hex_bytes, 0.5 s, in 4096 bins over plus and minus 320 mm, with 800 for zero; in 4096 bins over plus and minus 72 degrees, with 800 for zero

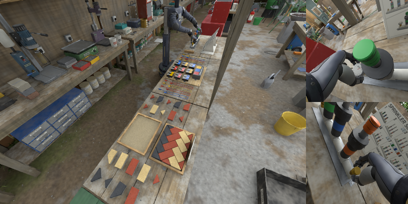R 620 885 2182, -2 100 -1, 98 2 17, 25, tips 15 28 125, 24 67 126, 6 68 126, -10 40 66, -21 39 59. L 792 866 2522, 0 100 -1, -100 0 -3, 44, tips 15 -17 125, 24 -76 125, 7 -76 126, -10 -40 66, -22 -39 59. Base. Camera 959, -4 72 69, 100 5 0

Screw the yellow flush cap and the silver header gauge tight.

7F88047F97F37FC6A0F1F80B8657DC7F57C77EE7FF7CD7EA8008007ED8058007EC8007FF8018017FC6A9BCE8017C27F47FA81D7FB8008287F77FF8027F28057FA7F9800800800
